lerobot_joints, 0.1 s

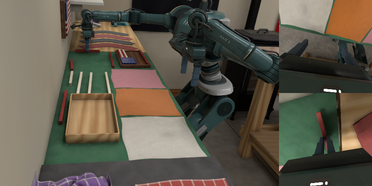R joints 84 40 -79 52 -97 93 -169, 595 -368 32, -1 0 -100, 3 -100 0, 11. L joints 101 108 -69 132 110 -115 28, 219 420 172, 0 0 -100, 0 -100 0, 110. Torso joints 318. Base. Camera 582 1309 535, -18 -88 -43, -98 17 8
{"right_j1.pos": 83.9, "right_j2.pos": 39.8, "right_j3.pos": -79.5, "right_j4.pos": 52.5, "right_j5.pos": -97.4, "right_j6.pos": 92.9, "right_j7.pos": -169.3, "right_grip.pos": 10, "left_j1.pos": 101.0, "left_j2.pos": 107.9, "left_j3.pos": -68.8, "left_j4.pos": 131.9, "left_j5.pos": 109.9, "left_j6.pos": -115.1, "left_j7.pos": 27.9, "left_grip.pos": 100, "t1.pos": 318.2, "forward.pos": 0.0, "left.pos": 0.0, "turn_left.pos": 0.0}

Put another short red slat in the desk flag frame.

{"right_j1.pos": 86.0, "right_j2.pos": 40.5, "right_j3.pos": -79.1, "right_j4.pos": 54.1, "right_j5.pos": -97.0, "right_j6.pos": 95.5, "right_j7.pos": -167.7, "right_grip.pos": 8, "left_j1.pos": 101.0, "left_j2.pos": 107.9, "left_j3.pos": -68.8, "left_j4.pos": 131.9, "left_j5.pos": 109.9, "left_j6.pos": -115.1, "left_j7.pos": 27.9, "left_grip.pos": 100, "t1.pos": 318.2, "forward.pos": 0.0, "left.pos": 0.0, "turn_left.pos": 0.0}
